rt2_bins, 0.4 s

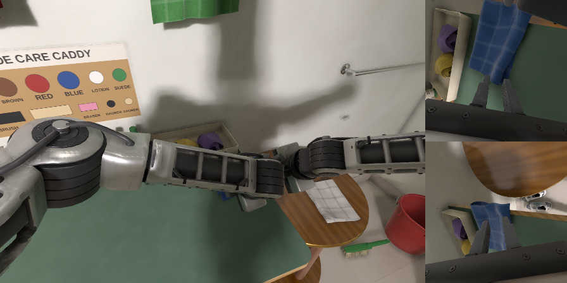R 503 -254 841, 60 13 -79, -77 -17 -62, 24. L 477 -132 840, 62 6 -78, -76 -22 -61, 24. Base. Head -10 37. Camera 126 -15 1265, 79 -14 -60, -17 -99 0

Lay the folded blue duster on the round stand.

0 121 126 143 128 128 128 200 121 127 143 128 128 128 200 128 128 128 128 128
